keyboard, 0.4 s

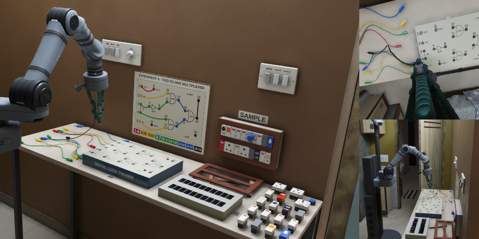R -316 492 1630, 6 98 16, 100 -6 -4, 15. Base. Camera 682, 2 28 96, 100 -7 0

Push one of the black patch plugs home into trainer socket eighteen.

> d6 r58 s11 i14 e5 j7 x15
